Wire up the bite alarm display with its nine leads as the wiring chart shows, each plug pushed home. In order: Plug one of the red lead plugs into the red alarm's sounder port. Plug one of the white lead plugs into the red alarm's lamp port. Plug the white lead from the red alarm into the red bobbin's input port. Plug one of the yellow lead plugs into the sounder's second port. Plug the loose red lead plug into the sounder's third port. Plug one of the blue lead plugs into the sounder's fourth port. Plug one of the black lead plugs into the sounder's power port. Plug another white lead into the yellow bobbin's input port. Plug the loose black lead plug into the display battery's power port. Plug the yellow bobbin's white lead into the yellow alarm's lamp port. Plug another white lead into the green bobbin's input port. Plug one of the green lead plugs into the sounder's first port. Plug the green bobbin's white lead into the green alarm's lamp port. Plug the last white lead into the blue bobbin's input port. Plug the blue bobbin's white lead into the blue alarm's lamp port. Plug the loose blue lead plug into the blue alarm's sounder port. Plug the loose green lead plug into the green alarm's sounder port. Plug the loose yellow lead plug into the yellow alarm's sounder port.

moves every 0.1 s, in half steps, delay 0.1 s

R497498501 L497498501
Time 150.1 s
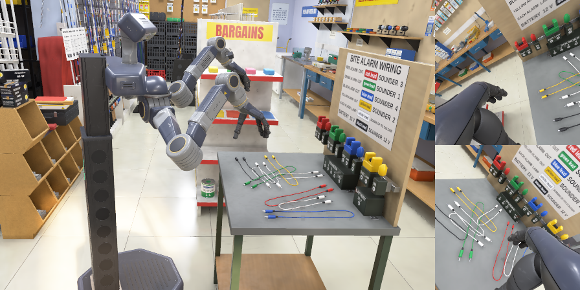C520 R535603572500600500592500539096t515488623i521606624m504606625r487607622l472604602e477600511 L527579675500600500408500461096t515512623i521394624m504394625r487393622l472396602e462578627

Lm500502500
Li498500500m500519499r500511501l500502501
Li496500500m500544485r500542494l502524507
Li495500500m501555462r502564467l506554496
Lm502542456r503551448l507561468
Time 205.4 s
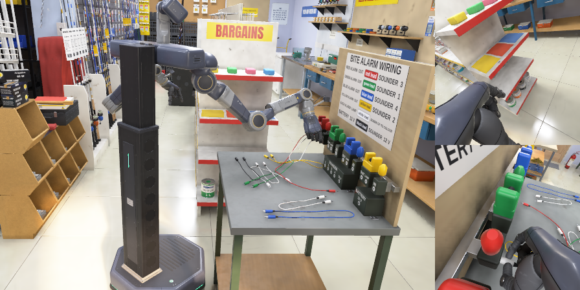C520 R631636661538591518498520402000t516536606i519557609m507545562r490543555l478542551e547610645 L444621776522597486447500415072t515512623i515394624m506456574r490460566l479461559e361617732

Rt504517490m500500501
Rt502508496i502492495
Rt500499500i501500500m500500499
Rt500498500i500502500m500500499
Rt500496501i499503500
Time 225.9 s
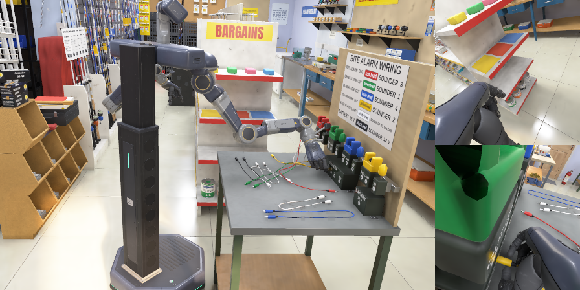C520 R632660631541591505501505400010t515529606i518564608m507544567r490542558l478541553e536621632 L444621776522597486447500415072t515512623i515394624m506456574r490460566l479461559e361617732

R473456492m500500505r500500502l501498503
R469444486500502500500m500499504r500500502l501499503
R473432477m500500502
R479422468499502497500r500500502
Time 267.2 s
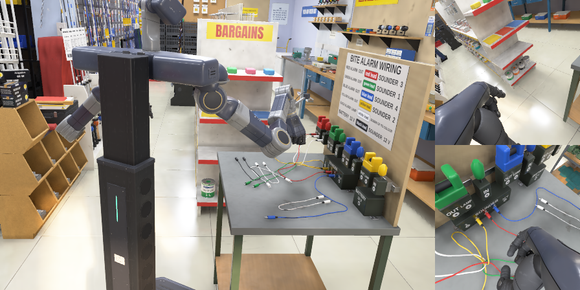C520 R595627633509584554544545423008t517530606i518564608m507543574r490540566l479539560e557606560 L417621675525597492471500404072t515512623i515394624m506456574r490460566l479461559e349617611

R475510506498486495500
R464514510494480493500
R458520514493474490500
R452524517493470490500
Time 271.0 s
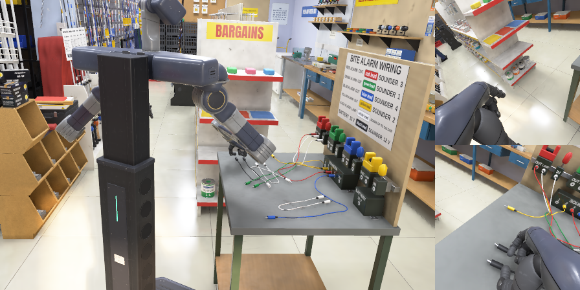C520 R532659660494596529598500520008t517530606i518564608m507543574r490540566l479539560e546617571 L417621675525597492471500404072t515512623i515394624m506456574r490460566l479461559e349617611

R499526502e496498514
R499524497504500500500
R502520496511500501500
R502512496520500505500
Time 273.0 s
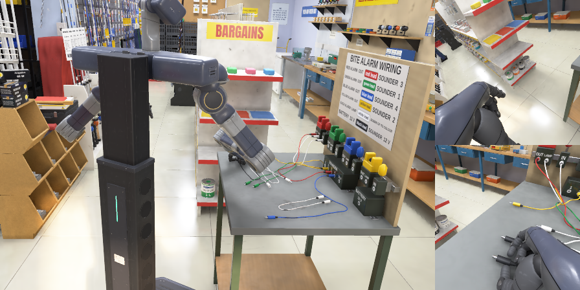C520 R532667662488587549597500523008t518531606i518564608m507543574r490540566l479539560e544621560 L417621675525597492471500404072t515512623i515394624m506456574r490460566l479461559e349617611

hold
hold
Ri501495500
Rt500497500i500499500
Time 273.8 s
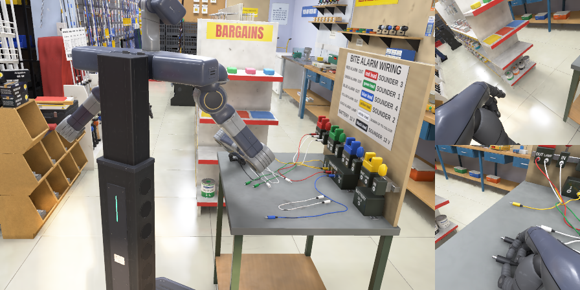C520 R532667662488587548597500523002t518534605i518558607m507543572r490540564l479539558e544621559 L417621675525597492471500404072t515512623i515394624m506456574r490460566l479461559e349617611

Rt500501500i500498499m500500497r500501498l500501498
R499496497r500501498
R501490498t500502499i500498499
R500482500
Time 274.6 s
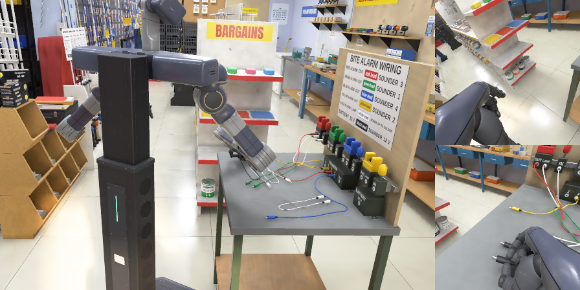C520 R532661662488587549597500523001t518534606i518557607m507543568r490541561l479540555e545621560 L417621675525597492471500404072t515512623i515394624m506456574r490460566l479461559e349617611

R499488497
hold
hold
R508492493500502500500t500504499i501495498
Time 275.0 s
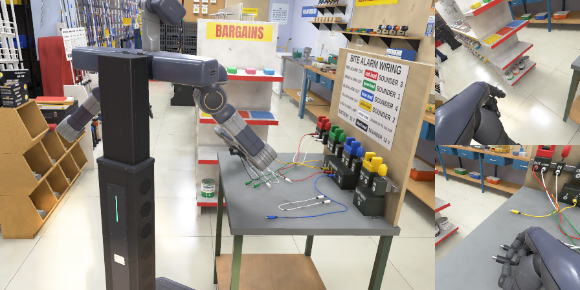C520 R532659662488587548597500523001t518534606i518557607m507543568r490541561l479540555e546619561 L417621675525597492471500404072t515512623i515394624m506456574r490460566l479461559e349617611

R520486485500506500500t501507497i502493496m500501498r500501498l500500498
R535478472500512500500t501509496i502492496m500500497r500500497
R546472464501518503500i501492496m500500497r500500497l500501498e508494473
R558468456500524504500m500500497r500501497l500501498e507494470
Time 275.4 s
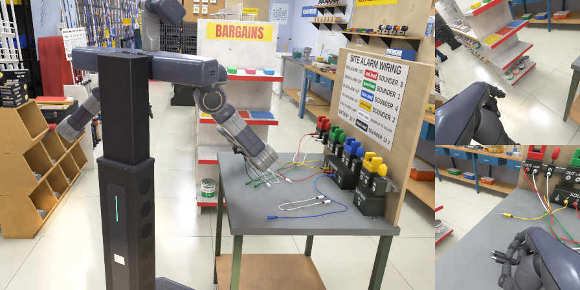C520 R538655658491587549599501516000t518535606i520556607m507544566r490541559l478540554e546619558 L417621675525597492471500404072t515512623i515394624m506456574r490460566l479461559e349617611

R565468451498530504500e503496470
R564472448498534504500m500501498l500501498e500500476
R563476450501536503500t501511495i502490494r499501499e499502479
R562478452501536503500t502513494i503488493e497502483
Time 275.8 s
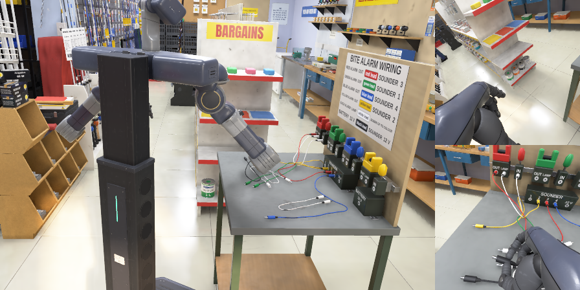C520 R552649648500587550600504492000t518535606i519556607m507544563r490542557l478542551e547618551 L417621675525597492471500404072t515512623i515394624m506456574r490460566l479461559e349617611

R560478451500536504500t501512494i502489494e498500486
R561478449500536504500t501509495i502490495m500501499r500501499e499500488
R563478450501536503500t501508496i502491495e502498492
R562478452501536503500e503496493
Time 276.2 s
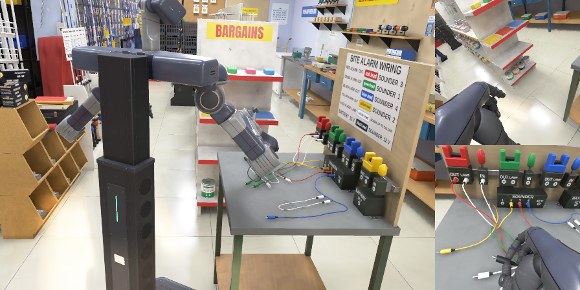C520 R567644637512586549594507465000t518535606i519556608m507545563r490543556l478542551e547619547 L417621675525597492471500404072t515512623i515394624m506456574r490460566l479461559e349617611

R562478452503536504500e504496495
R562476452503536504500e505494498
R563476450503538504500e509492500
R563478450503538504500e511490501
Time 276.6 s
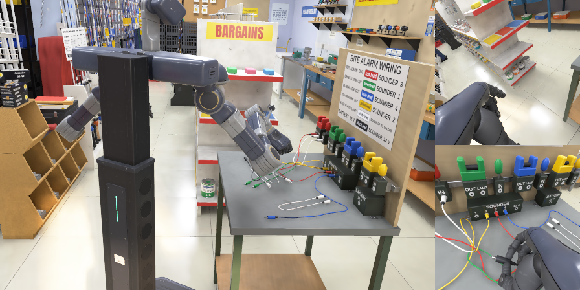C520 R581639626522586546580511441001t518535606i519556608m507546562r490544555l478542551e548618545 L417621675525597492471500404072t515512623i515394624m506456574r490460566l479461559e349617611

R560478451503536504500e510488502
R560476453501536503500e512486503
R562478452502536501500e515484505
R562478452504536502500e518484504
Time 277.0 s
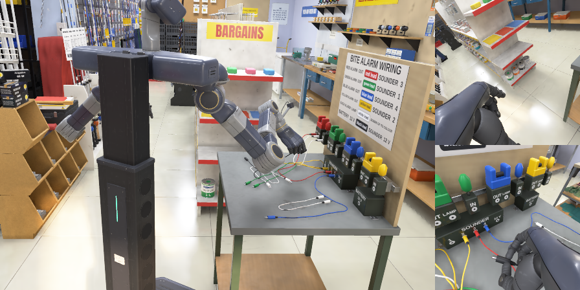C520 R596634615532586540560514421001t518535606i519556608m507546562r490544555l478542551e550615546 L417621675525597493471500404072t515512623i515394624m506456574r490460566l479461559e349617611

R561480454504536502500e517484506
R558494456504534502500e512486508
R555512462504532502500e506492507
R550536468502528501500e500500509
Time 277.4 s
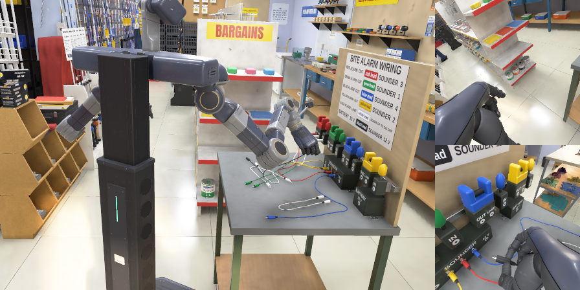C520 R608631606540586533540517410001t518535606i519556608m507546562r490544555l478542551e553612546 L417621675525597492471500404072t515512623i515394624m506456574r490460566l479461559e349617611

R546558473503526499500e496506509
R543576478503524499500t502509495i502490494e491512514
R540586481503522499500t502511494i502489493e492512518
R534580485503520499500t502513493i502487492e495508520
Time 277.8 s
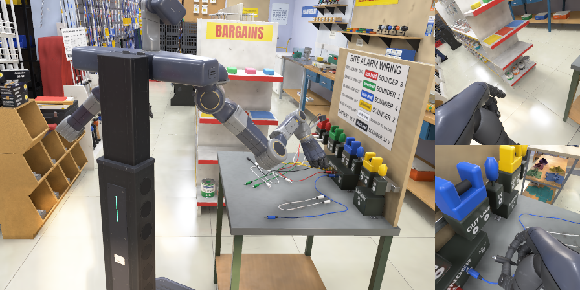C520 R621646600546585525518519404001t518535606i520556608m507546562r490544555l478542551e552613549 L417621675525597493471500404072t515512623i515394624m506456574r490460566l479461559e349617611

R528568487503518499500t501515491i501485489e499502522
R519548491503512499500t502517490i502483488
R511528494502506501500t502519488i504482487
R504512495t502517490i503484489
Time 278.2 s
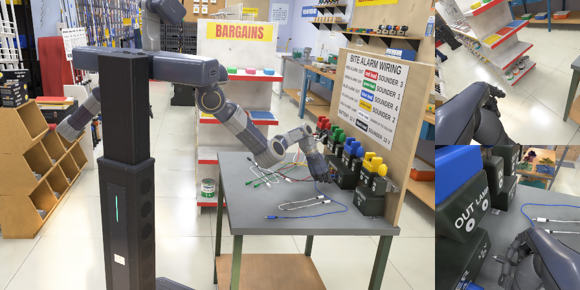C520 R626659597549585522507521402001t518535606i519556608m507546562r490544555l478542551e552614553 L417621675525597492471500404072t515512623i515394624m506456574r490460566l479461559e349617611

R499502497500502500500t502513493i503487492
Rt501508496i502491495l500500499
R498498499
hold
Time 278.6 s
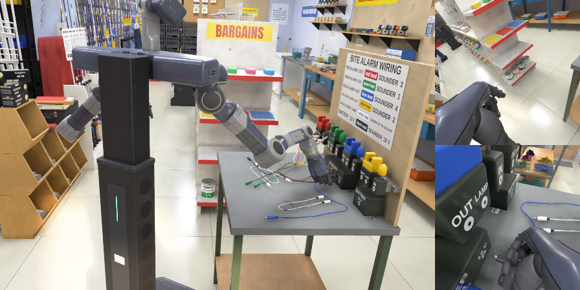C520 R627661597549585521505521402001t518535606i519556608m507546562r490544555l478542550e552614554 L417621675525597493471500404072t515512623i515394624m506456574r490460566l479461559e349617611

Rl501500501
R498498499
hold
hold
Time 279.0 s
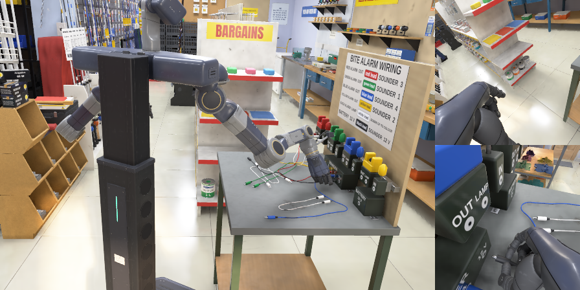C520 R627661597549585521505521402001t518535606i519556608m507546562r490544555l478542551e552614554 L417621675525597492471500404072t515512623i515394624m506456574r490460566l479461559e349617611

R500498500501500503500
R502498501499502506500
R506498501499502511500
R511498501499502511500
R511498501500502509500
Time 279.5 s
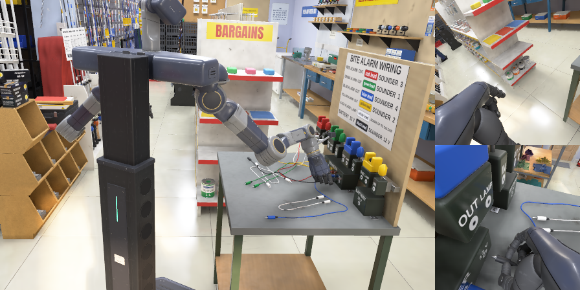C520 R628661597545587520504521402001t518535606i519556608m507546562r490544555l478542551e553612556 L417621675525597493471500404072t515512623i515394624m506456574r490460566l479461559e349617611

R511498501500502504500
R510498498
R510498498
R513498500499502502500
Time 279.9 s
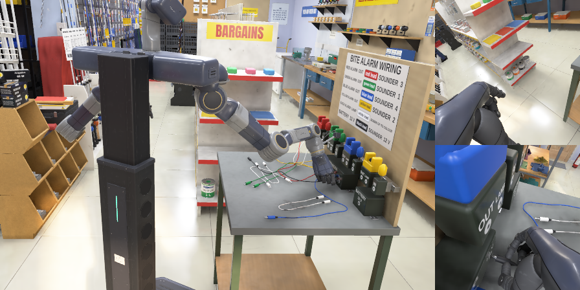C520 R630661598541589519501521402001t518535606i519556608m507546562r490544555l478542551e555609559 L417621675525597492471500404072t515512623i515394624m506456574r490460566l479461559e349617611

R515496500499504502500
R515496500500504500500t502510495i502489493
R516498499t503512494i502487492
R515498500t503514493i500485489
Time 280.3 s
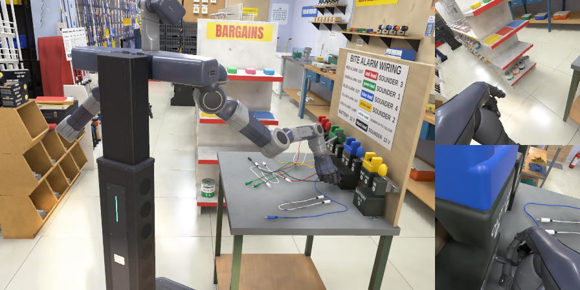C520 R632661598540590518498520402001t517536606i522557608m507546562r490544555l478542551e557607562 L417621675525597492471500404072t515512623i515394624m506456574r490460566l479461559e349617611

R512496503t505516491i498483487
R507498499t505518490i502482487
R508498497t505519489
R508498497i504482487
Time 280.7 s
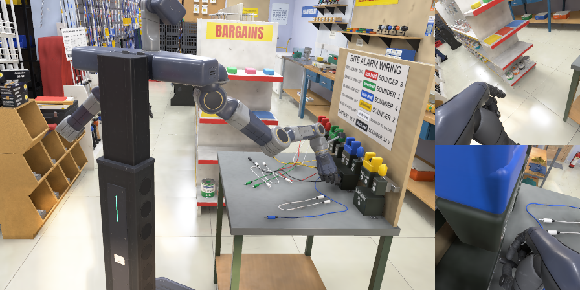C520 R634661598541590518499520402001t517535606i519556608m507546562r490544555l478542551e557606563 L417621675525597492471500404072t515512623i515394624m506456574r490460566l479461559e349617611

R511498496
R512498497
R514496498
R515496496
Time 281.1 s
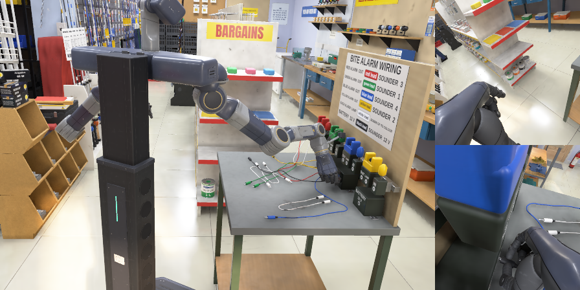C520 R634661598540590518499520402001t516536606i519557608m507546562r490544555l478542551e557605564 L417621675525597492471500404072t515512623i515394624m506456574r490460566l479461559e349617611

R515496496
R515496496
R515496496
hold
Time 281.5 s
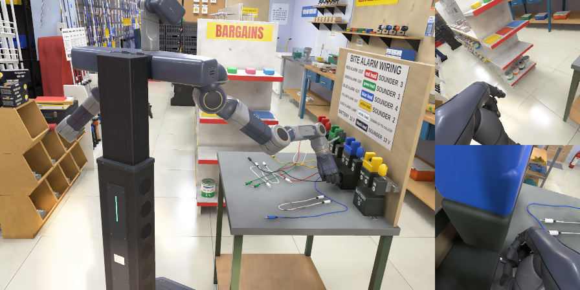C520 R635661598540590518499520402000t516536606i519557608m507546562r490544555l478542551e558605564 L417621675525597492471500404072t515512623i515394624m506456574r490460566l479461559e349617611

hold
R497496496
R490498498
R488498497
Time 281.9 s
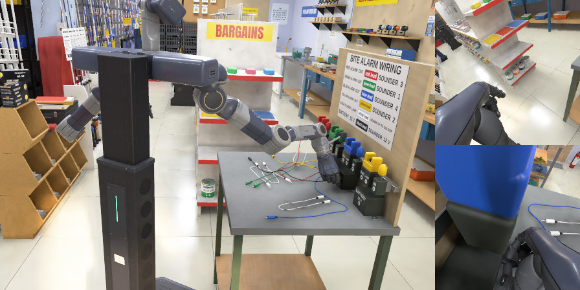C520 R636661598541589518499520402000t516536606i519557608m507546562r490544555l478542551e558605564 L417621675525597492471500404072t515512623i515394624m506456574r490460566l479461559e349617611

hold
hold
R496498498t504514492i503486490
R499498497t501505498i501495497
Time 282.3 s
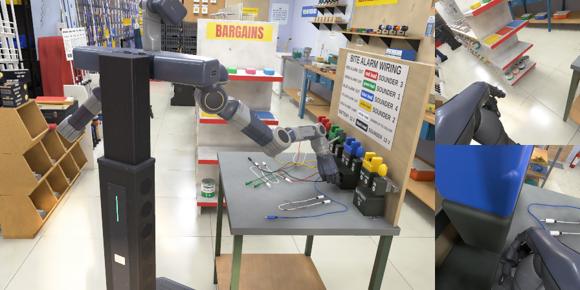C520 R635661598541589518499520402000t518536606i519556608m507546562r490544555l478542551e557606563 L418621675525597492471500404072t515512623i515394624m506456574r490460566l479461559e349617611

Rt500499500i500501500
Rt500498500i500502500
Rt500496502i500504500
Rt500495501i499504500
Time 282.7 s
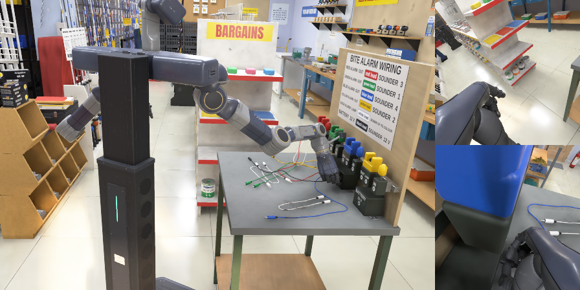C520 R635661598541589518499520402002t518534606i519557608m507546562r490544555l478542551e557605564 L417621675525597493471500404072t515512623i515394624m506456574r490460566l479461559e349617611

R498496499t500495500i499506500m500499505r500498504l500498504
R494490499t500498499i499504500m500499506r500497506l500499503
R486480498t500500499m500498508r500496505l501498506
R476472495m499499507r500499505l500499503
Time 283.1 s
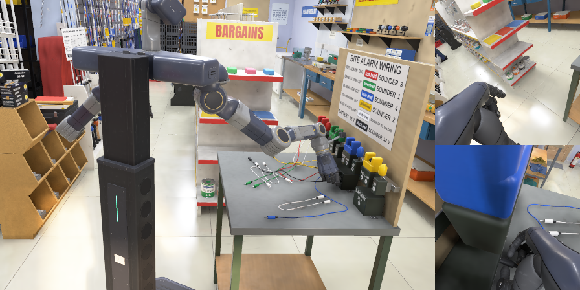C520 R635660598541590518499520402010t518529607i518563608m507545566r490542559l478540553e557606563 L417621675525597492471500404072t515512623i515394624m506456574r490460566l479461559e349617611

R468456492r500500504l500500503
R465444486498498499500m500500503l500500502e499506464
R464432477496496498500m500500502r500500502e502502459
R467422471496494498500i500499499r500500502e502498459
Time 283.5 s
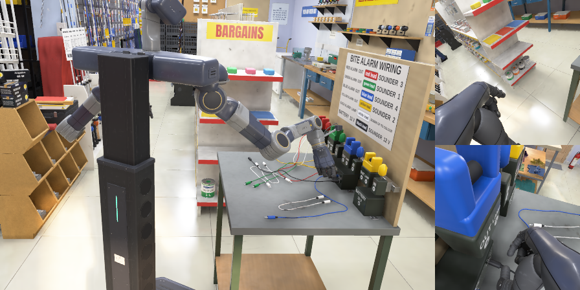C520 R629651596541589518499520402009t518530606i518564608m506543573r490540564l478540557e556608557 L417621675525597492471500404072t515512623i515394624m506456574r490460566l479461559e349617611

R471420462495492497500l501500501
R473424454493490497500
R471440444493488497500
R467458434491486496500l500499501e482508434
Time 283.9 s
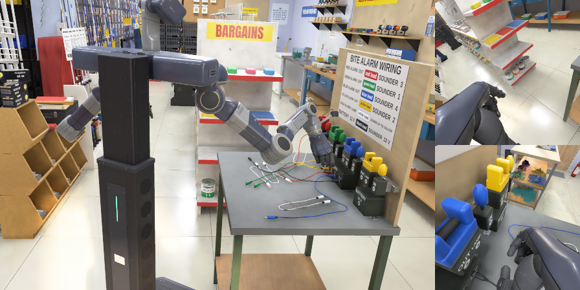C520 R623636590542589517505517402009t518530606i518564608m506543574r490540566l479540559e556608547 L417621675525597492471500404072t515512623i515394624m506456574r490460566l479461559e349617611

R462482425490484493500e469518424
R461502422490482493500e452528423
R465526428492484494500e439534432
R470544437492486494500e430536441
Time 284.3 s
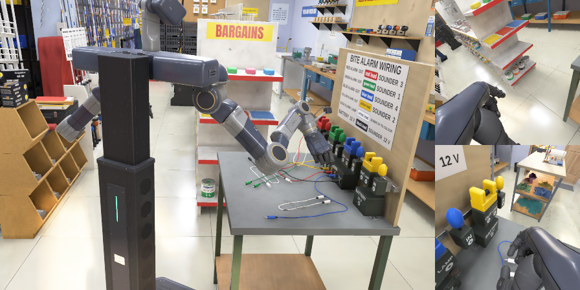C520 R614630573544588516519509402009t518530606i518564608m506543574r490540566l479539560e549612531 L417621675525597492471500404072t515512623i515394624m506456574r490460566l479461559e349617611

R474564451494488495500e426540455
R479576459495490496500e427538468
R483570470495492496500e438528478
R486558478497494496500e435538503
